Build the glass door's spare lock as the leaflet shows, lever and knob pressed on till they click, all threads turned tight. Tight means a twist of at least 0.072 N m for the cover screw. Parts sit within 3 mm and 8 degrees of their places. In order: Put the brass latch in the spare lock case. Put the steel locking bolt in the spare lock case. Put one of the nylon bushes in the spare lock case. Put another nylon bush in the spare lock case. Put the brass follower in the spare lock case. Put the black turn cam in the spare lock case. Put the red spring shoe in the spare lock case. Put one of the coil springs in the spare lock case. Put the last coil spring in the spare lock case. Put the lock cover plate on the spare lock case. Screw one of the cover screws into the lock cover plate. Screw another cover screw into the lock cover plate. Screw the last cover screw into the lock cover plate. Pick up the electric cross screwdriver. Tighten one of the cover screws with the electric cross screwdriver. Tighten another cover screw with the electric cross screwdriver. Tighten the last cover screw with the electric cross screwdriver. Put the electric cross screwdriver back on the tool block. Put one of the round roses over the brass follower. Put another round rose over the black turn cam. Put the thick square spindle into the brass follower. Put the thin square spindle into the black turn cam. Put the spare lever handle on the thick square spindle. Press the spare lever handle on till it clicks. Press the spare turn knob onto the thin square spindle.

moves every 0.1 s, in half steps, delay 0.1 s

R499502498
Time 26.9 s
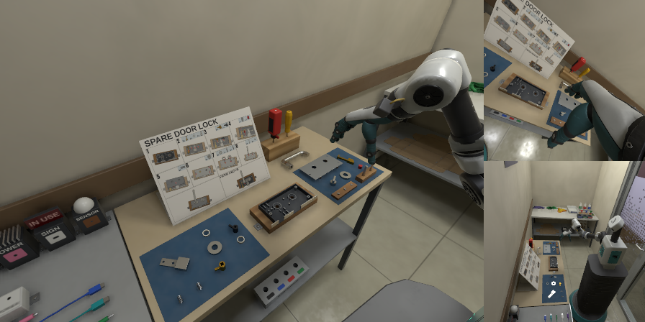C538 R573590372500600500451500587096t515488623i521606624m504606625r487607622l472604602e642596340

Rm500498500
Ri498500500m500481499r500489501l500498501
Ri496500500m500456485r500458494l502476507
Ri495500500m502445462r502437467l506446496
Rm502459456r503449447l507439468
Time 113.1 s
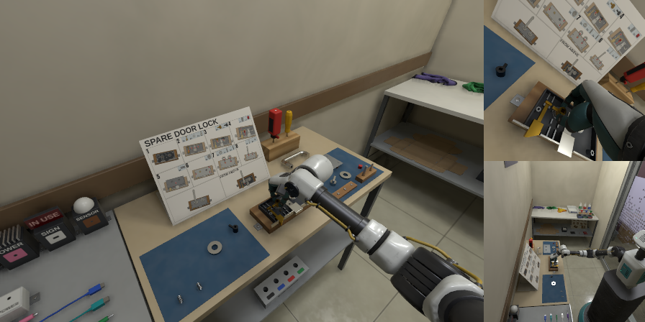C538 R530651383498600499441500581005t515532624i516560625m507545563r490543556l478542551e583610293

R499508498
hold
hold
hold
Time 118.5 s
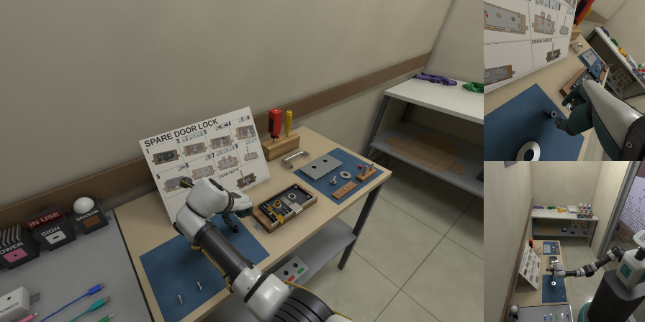C538 R493647363500600500561500579015t515525624i515568625m506543574r490540566l479540559e524616279

hold
R499512498
R499524498
R499532498500498500500
R499530498
R499526498
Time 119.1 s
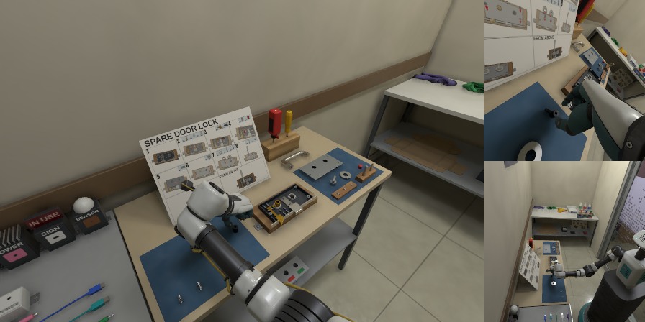C538 R493652363500600500561500579015t515525624i515568625m506543574r490540566l479540559e525617278

R499524498
R499520498
R499516498
R497512500
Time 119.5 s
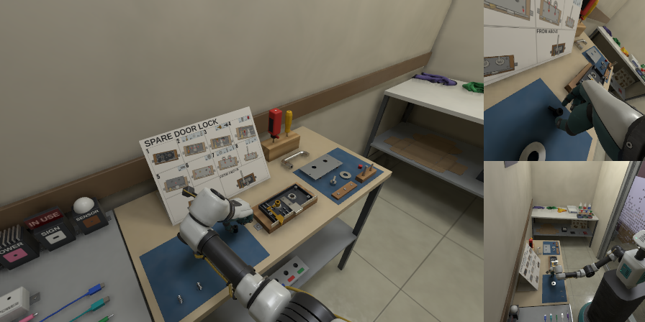C538 R494656363500600500561500580015t515525624i515568625m506543574r490540566l479540559e525617277

R497510500
R499506498
hold
hold
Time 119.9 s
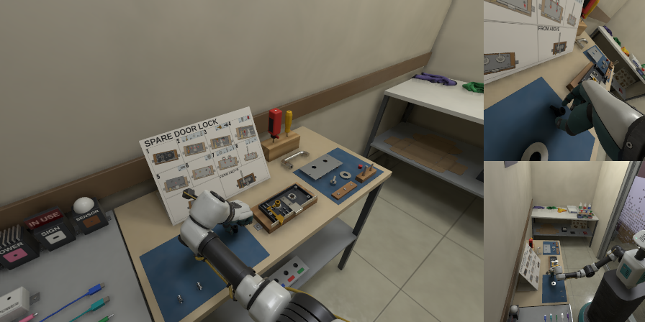C538 R493658363500600500561500580015t515525624i515568625m506543574r490540566l479540559e525617277

hold
Rt500505500i500496500
hold
Rt500505500i500495500
Rt500504500i500495500
Rt500504500i500495500
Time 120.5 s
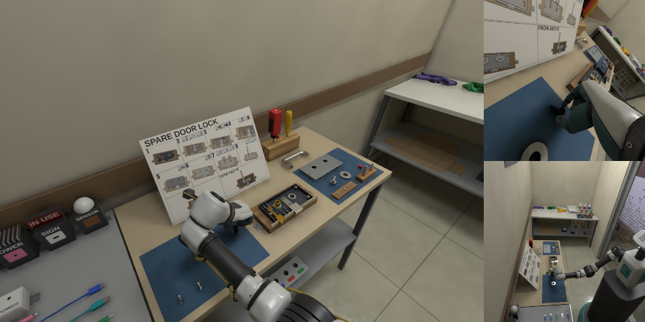C538 R494658363500600500561500580008t515531624i515564625m506543574r490540566l479540559e525618277

Rt500504500i500495500
Rt500502499i500497499
Rt501506498i501493498m500500498r500500499l500500499
Rt501510496i502489496m500500497r500500497l500500497
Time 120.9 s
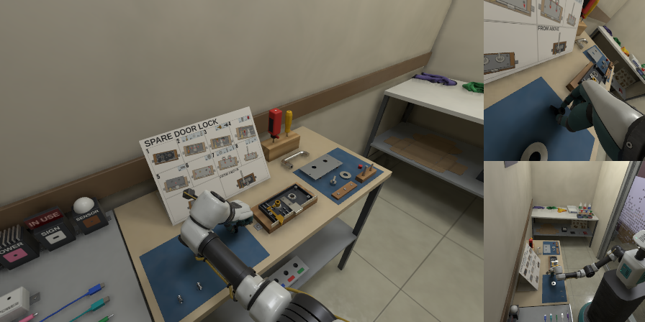C538 R494658363500600500561500580006t515532625i515562626m506543574r490540566l479540559e525617277

Rt502511496m500500497
Rt501512497i502489497m500500497r500500497
Rm500500497r500500497l501501498
Rm500500497l501501498
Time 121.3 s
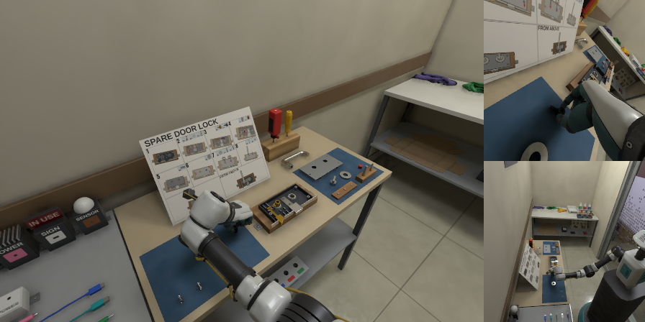C538 R494658363500600500561500580005t515533624i516561625m506544571r490540563l479540556e525618277

Rt501511497i501489496m500500497r500500497l501501498
Rm500500497l500500498
Rm500500497r500501497l500500498
R499498498
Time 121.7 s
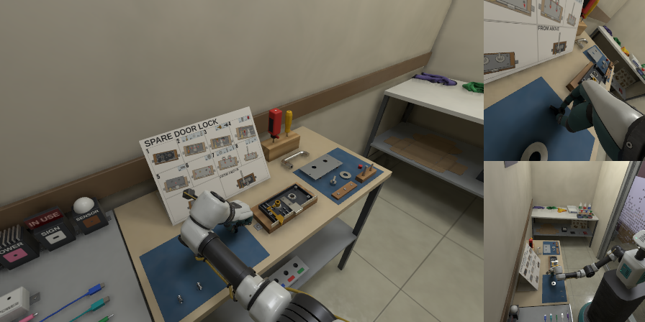C538 R494658363500600500561500580004t515533624i515561625m507544567r490540559l479541553e525618277

R499492498m500500497r500501498l500501498
R498482501
R498472501
R504454502500496500500m500501499r499501499
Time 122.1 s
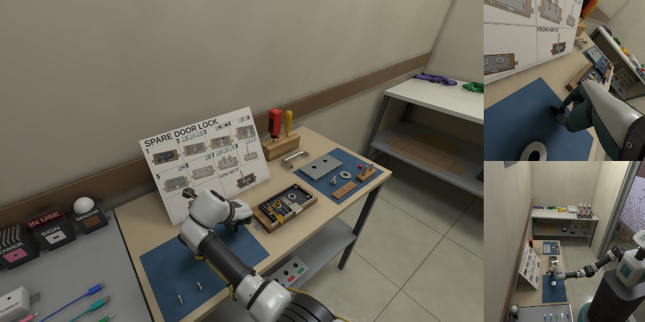C538 R494656363500600500561500580004t515533624i515561625m507544564r490541557l479541551e525617277

R511430505500492500500
R533432518500478500500
R560460535500458500500
R583490546500442500500
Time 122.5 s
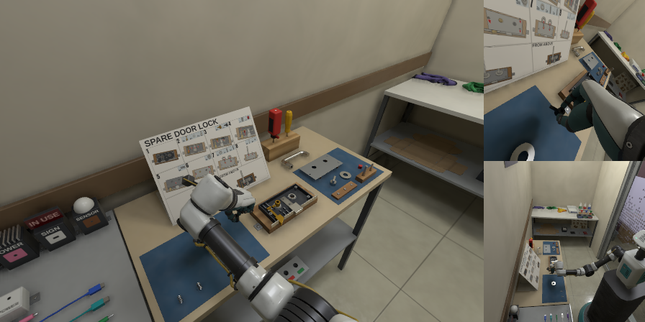C538 R498643366500600500551500586005t515533624i515561625m507545563r490542556l478542551e532618281

R588500549500436500500
R589500551500434500500
R591500553500434500500
R591500550501434502500
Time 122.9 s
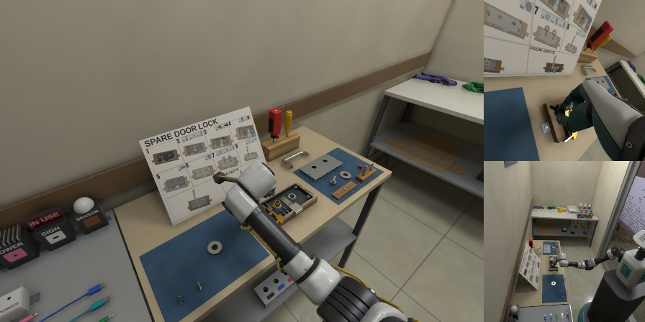C538 R516642376500600500509500600005t515533624i515561625m507545563r490542556l478542551e559619289

R588500549501436502500
R589500551500436500500
R591502553500436500500
R579506544501446502500
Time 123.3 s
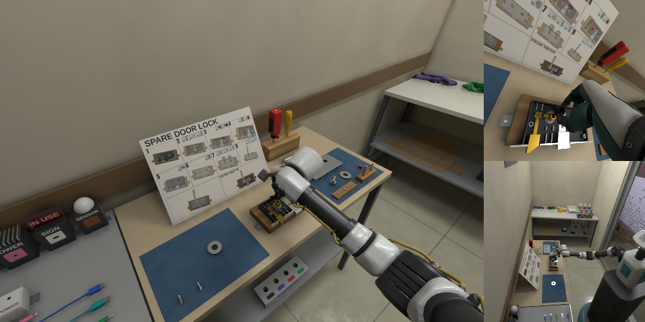C538 R532642386500600500470500595005t515533624i515561625m507545563r490542556l478542551e579611294

R555514531501462502500
R530522518501478502500
R510526507
R502522499
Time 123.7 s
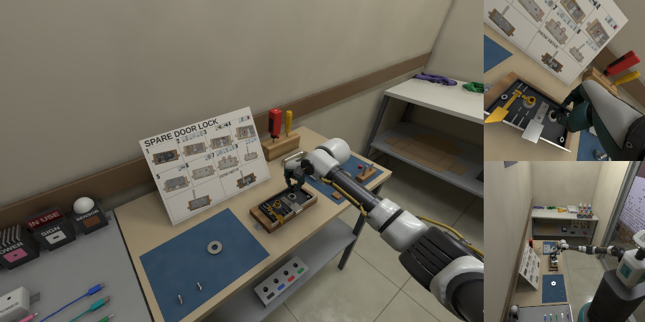C538 R544645393500600500443500582005t515533624i515561625m507545563r490542556l478542551e586602299

R498512497
hold
hold
hold
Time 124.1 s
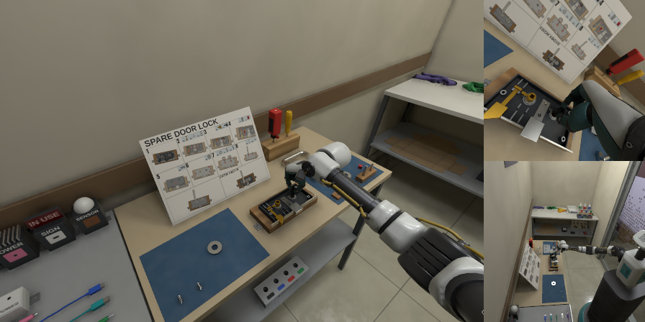C538 R544647393499600500443499582005t515533624i515561625m507545563r490542556l478542551e586602298

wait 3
R499504498499500498500
R499506498497502500500
R497508500497504500500
R496508498497504500500
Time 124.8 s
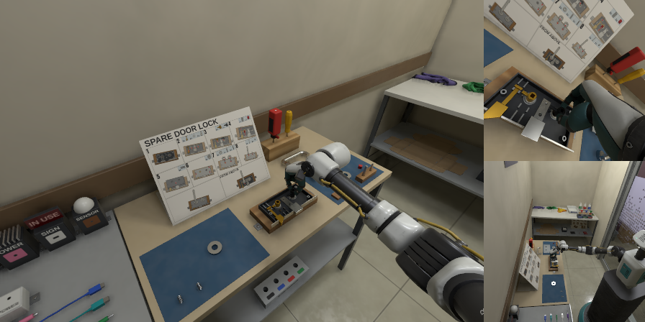C538 R545648393500600499444501583005t515533624i515561625m507545563r490542556l478542551e585603298

R496510498
R499508498499502498500
R499508498
R499506498
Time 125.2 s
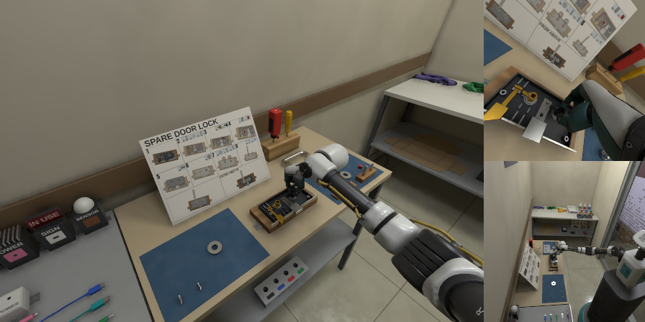C538 R544650393500600498445502583005t515533624i515561625m507545563r490542556l478542551e583603298

R499508498
R499508498
R499508498
hold
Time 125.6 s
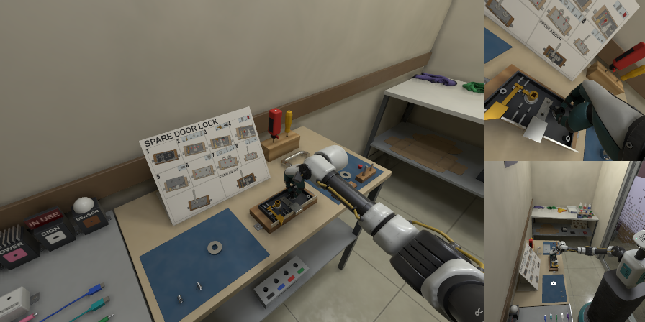C538 R544651393500600498445502583005t515533624i515561625m507545563r490542556l478542551e583604298

hold
Rt501508498i501492498
Rt500503499i500497499
Rt500499500i500501500
Rt500497500i500503500
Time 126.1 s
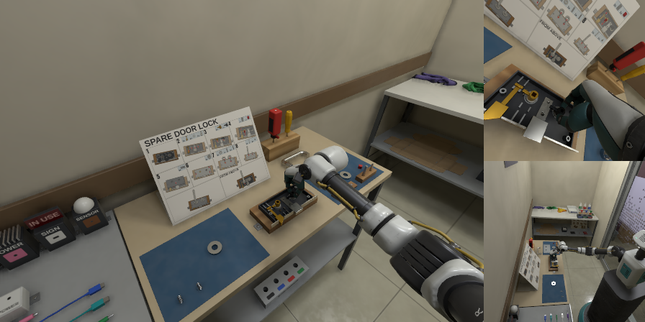C538 R544651393500600498445502583006t515532624i515561625m507545563r490542556l478542551e583604298

Rt500495500i500505500
Rt500495500i499505500m500498503r500500503l500500503
Rm500497505r500499504l500499503
Ri500501500m500499508r500498507l501498506
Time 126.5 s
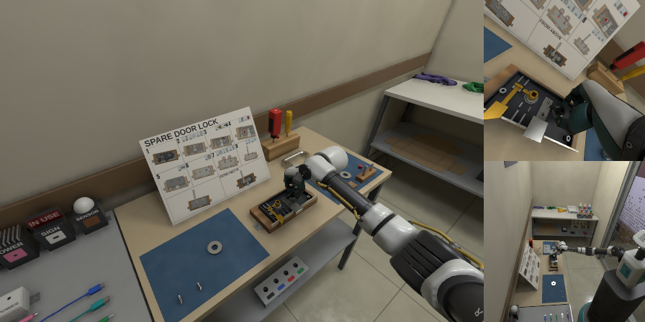C538 R545651393500600498445502583013t515527624i515567625m507544565r490542558l478541552e583604298

hold
R497494500m499501505r500499505l500500503
R497486500m499501503r500500502l500500502
R499478498r500500502
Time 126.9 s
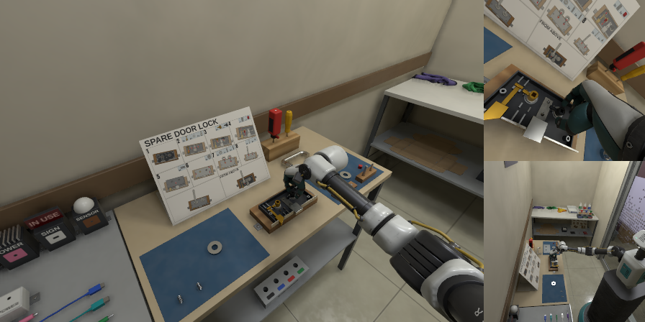C538 R544650393500600498445502583014t515526624i515567625m506543573r490540565l478540558e583604298

R498474497m500500502
R499462498m500500501l501500501
R499452498
R499456498l500499501
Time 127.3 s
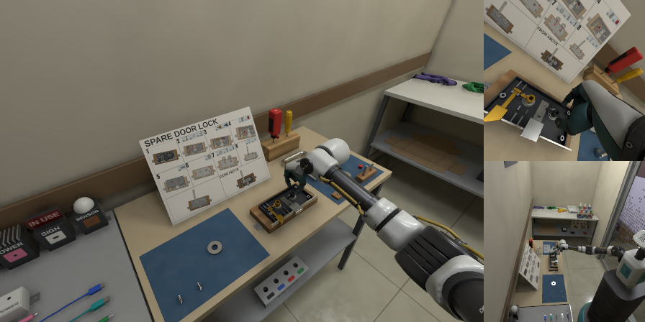C538 R544644393500600498445502583014t515526624i515567625m506543574r490540566l479540559e585602299

R499470498
R499484498
hold
hold
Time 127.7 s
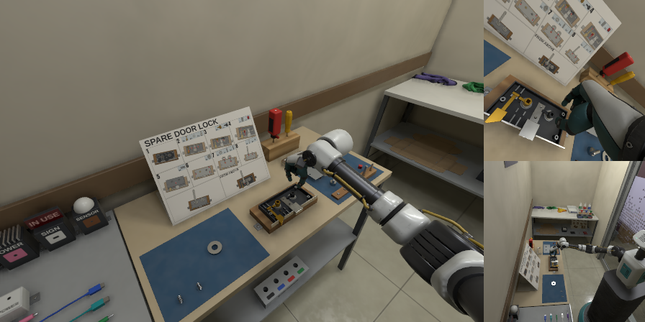C538 R544638393500600498445502583014t515526624i515567625m506543574r490540566l478539560e587599300

hold
R497502500
hold
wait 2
B500499500
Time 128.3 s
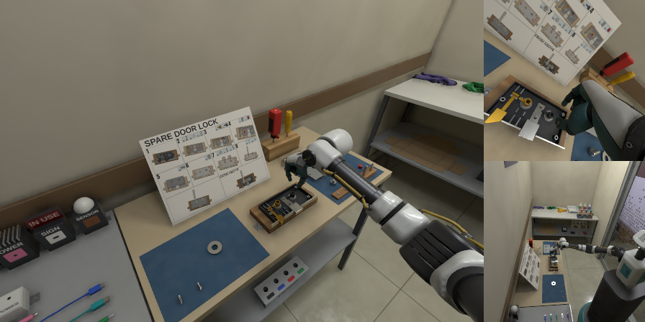C538 R544638393500600498445502583014t515526624i515567625m506543574r490540566l478539560e586599300

B499495500
B497490500
B495485501
B494480501
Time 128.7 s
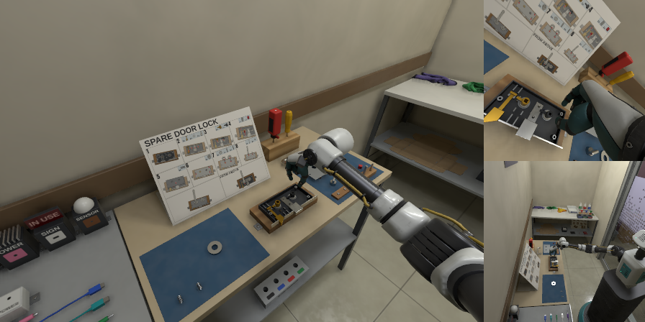C538 R547638395501600498445502583014t515526624i515567625m506543574r490540566l478539560e589599302

B493475501
B492471500
B491467501
B490465501
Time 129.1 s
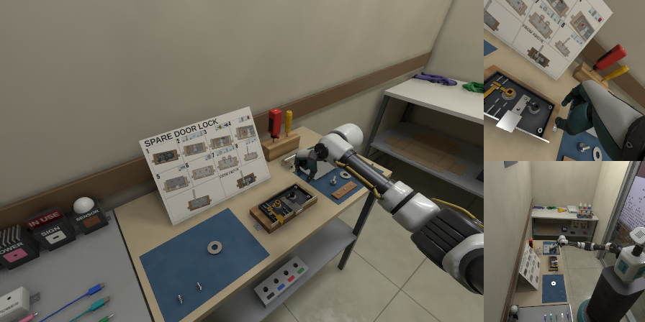C538 R555638401500600498445502583014t515526624i515567625m506543574r490540566l478539560e596599307

B489462501
B488460501
B487458501
B488458502
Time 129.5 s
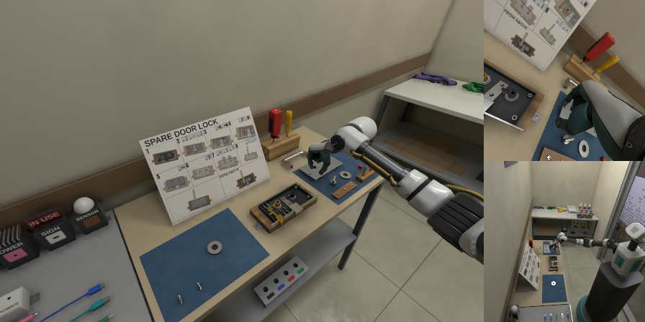C538 R569638411500600498444502583014t515526624i515567625m506543574r490540566l478539560e610599317

B488456502
B488457501
B487457501
B488460501
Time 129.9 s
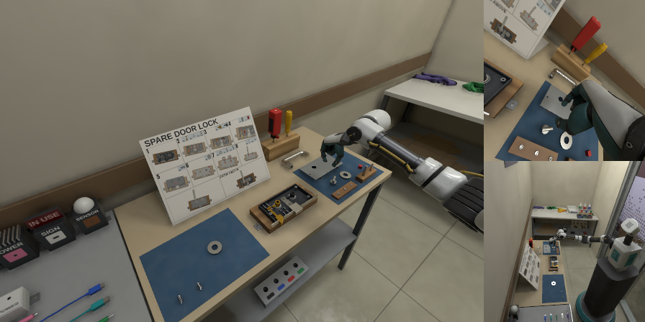C538 R586638423500600498444502583014t515526624i515567625m506543574r490540566l478539560e630599330

B489462501
B490464501
B490467501
B491471501
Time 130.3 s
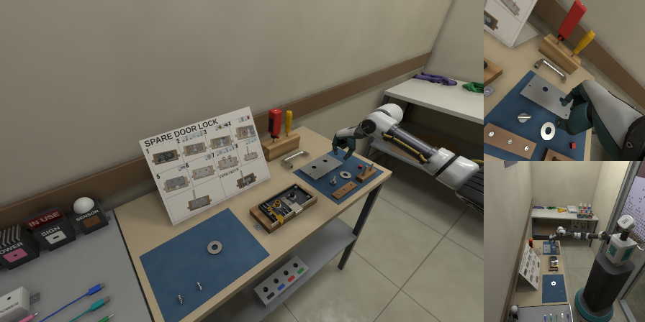C538 R599638432500600498444502583014t515526624i515567625m506543574r490540566l478539560e643599339

B493475501
B495479501
B496485501
B497490500
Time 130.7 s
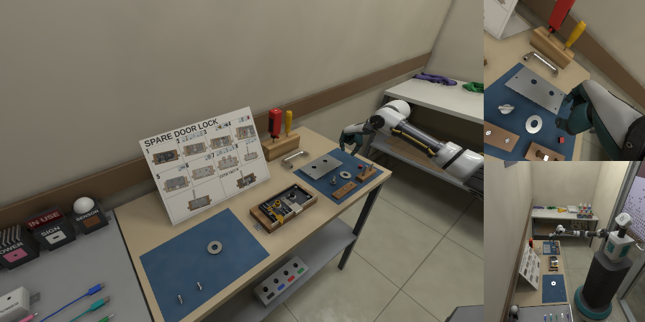C538 R607638438500600498443502582014t515526624i515567625m506543574r490540566l478539560e650599345

B498494500
hold
hold
hold
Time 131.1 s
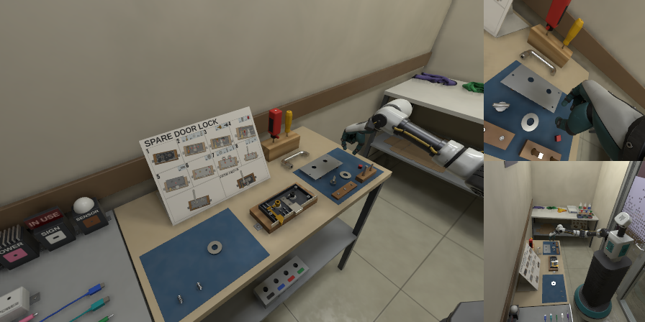C538 R608638438501600498443502582014t515526624i515567625m506543574r490540566l478539560e652599346

hold
hold
R514510499500526500500t501504499i500496499
R529518499502552499500t501508498i501492498m500500498r500501498l501501498
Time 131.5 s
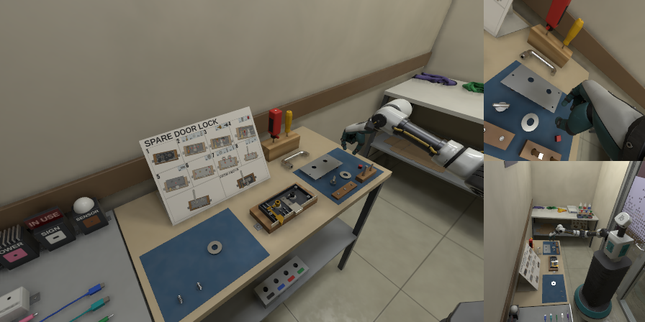C538 R608638438500600498445502583014t515526624i515567625m506543574r490540566l478539560e652599346

R536524498502566499500t500503500i500498500m500501500r500501500l501500500
R536524498502566499500t500504499i500496499m500500499r500500499l501500499
R536526498502566499500t500496501i499504501m500500502r500500501l500500501
R537526500502566499500t500496501
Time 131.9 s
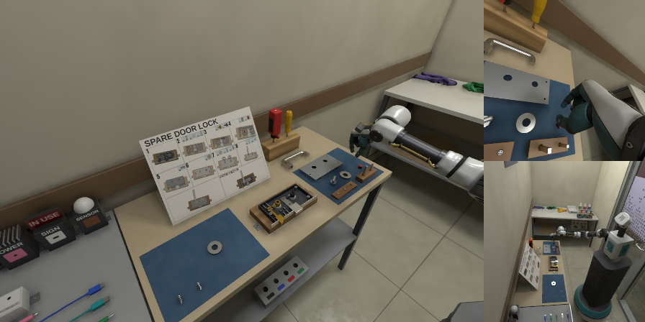C538 R615643439500600498486502599006t515532623i516562624m506543573r490540565l479539559e653603343

R537524500502568499500r500500501
R534522500502566499500
R528520497502552499500
R520514497502538499500
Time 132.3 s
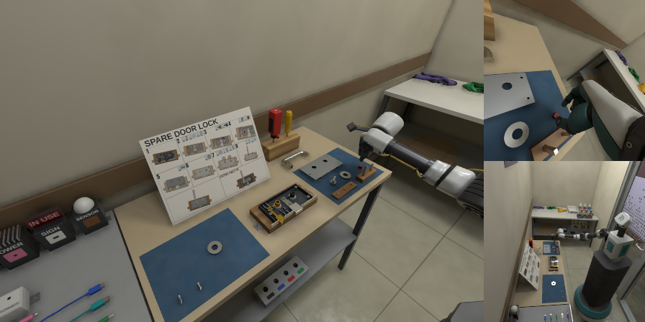C538 R623648439500600499532501595012t515527624i515566625m506543575r490540566l479539560e648608341

R513510498502526499500
R509506498500518500500
hold
hold
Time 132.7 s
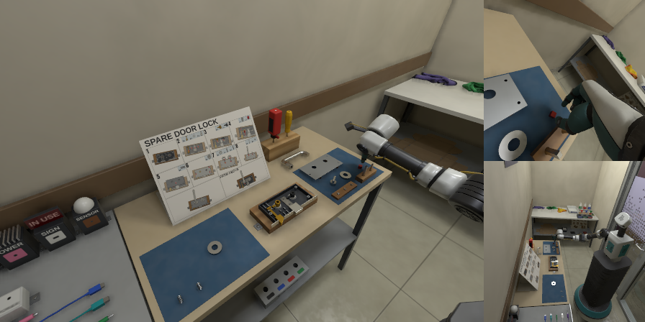C538 R626649439500600500547500588013t515527624i515566625m506543575r490540566l479539560e643609341

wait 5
R500500497
hold
hold
hold
R500512497
R500524497502498499500
R500532497500496500500
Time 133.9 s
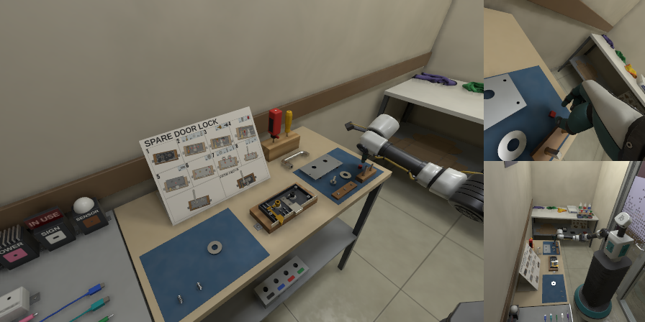C538 R626651439500600500547500588013t515527624i515566625m506543575r490540566l479539560e643610341

R499530498500494500500
R499526498
R499522498
R499518498
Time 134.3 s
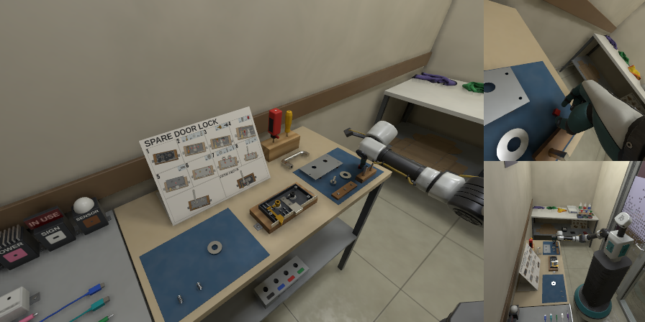C538 R626656439500600500545500589013t515527624i515566625m506543575r490540566l479539560e642611340

R499516498
R499514498
R502510499
hold
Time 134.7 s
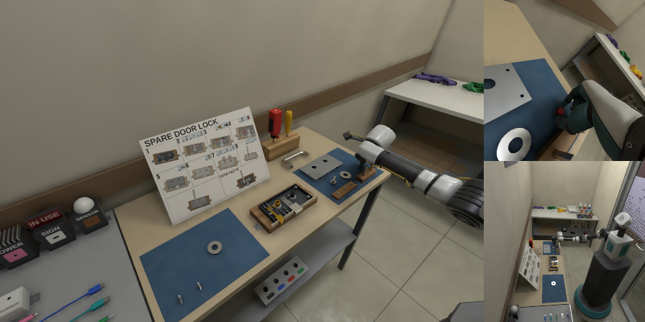C538 R626659439500600500545500590013t515527624i515566625m506543575r490540566l479539560e641612340

hold
R499500498
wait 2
Rt500506500i500496500
hold
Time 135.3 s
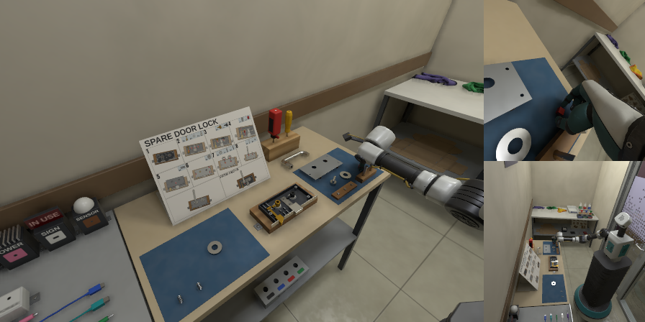C538 R626660439500600500545500589012t515527625i515566625m506543575r490540566l479539560e641612340

Rt500506500i500495500
Rt500505500i501495500
Rt500505500i501495500
Rt500501500i500498500
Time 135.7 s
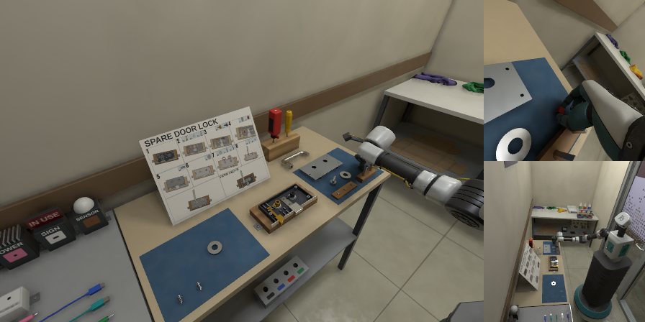C538 R626660439500600500545500589003t515534625i516561626m506543575r490540566l479539560e641612340

Rt500504498i500495498m500500499r500500499l500500499
Rt501509497i501491497m500500497r500500497l501500497
hold
Rm500500497r500500497
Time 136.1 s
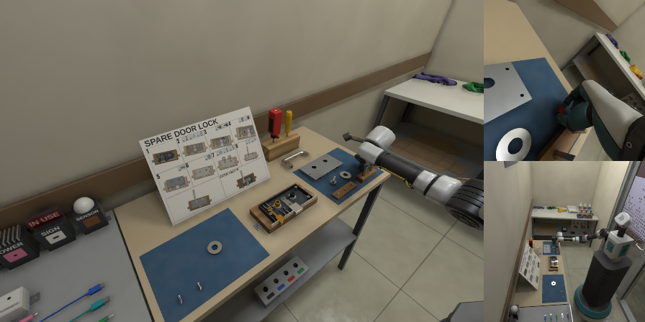C538 R626660439500600500545500589002t515535624i516559625m506544572r490540564l479539557e641612340

Rm500500497r500500497l501500498
Rm500500497l501500498
Rm500500497r500500497l500500498
R499498498m500500497r500500497l500500498
R499494498
R499486498m500500497r500501497l500501498
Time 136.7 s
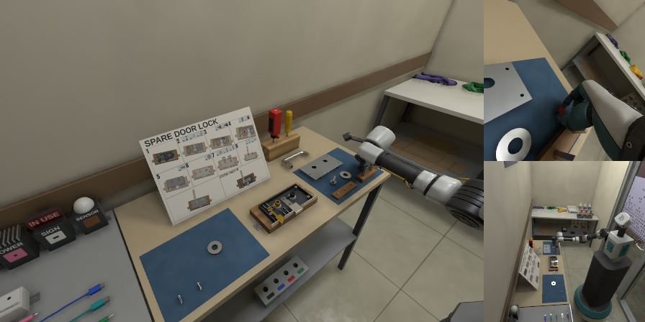C538 R626660439500600500545500589002t515535624i516559625m506544568r490540560l479539554e641612340

R500472497
R499458496m500500497l500501498
R490436493500494500500
R477424485500484500500m500501498r500501499l500501499
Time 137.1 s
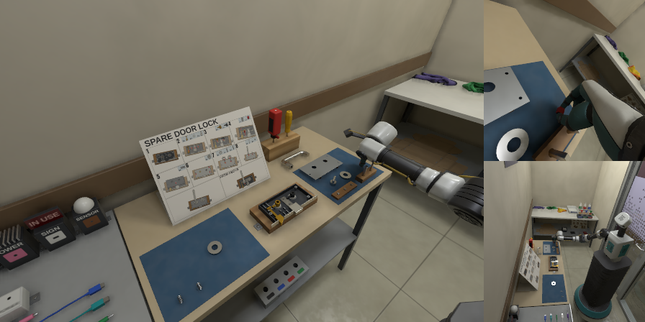C538 R626653439500600500544500590002t515535624i516559625m506544565r490541557l478540552e644610340

R454442471500464500500
R435478456500446500500
R423498450500436500500r499501499
R421502449500436500500
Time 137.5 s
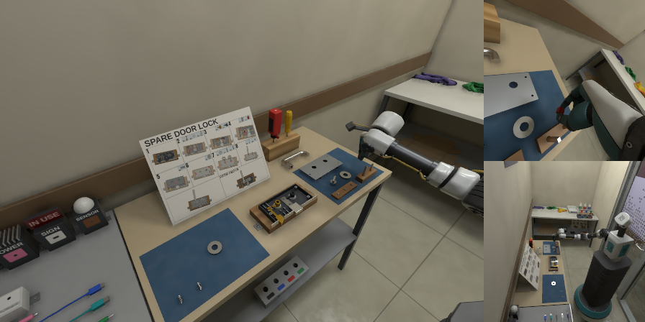C538 R618644434501600500523499597002t515535624i516559625m506545563r490542556l478541551e652608339

R419502448498436501500
R419500448498434501500
R419500450498434501500
R418502449500434503500
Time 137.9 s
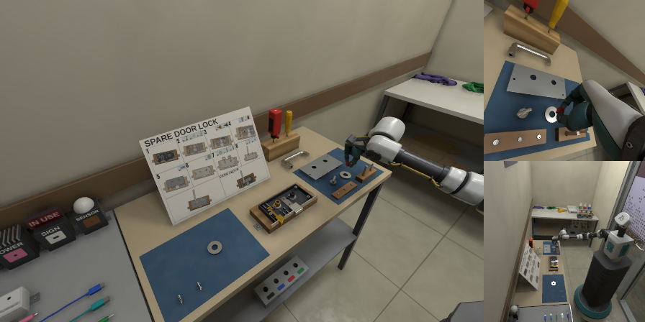C538 R602644423501600500478500598002t515535624i516559625m506545563r490542556l478541551e657609336

R418502449500436503500
R419500448500436500500
R419500450500436500500
R419502450500436500500
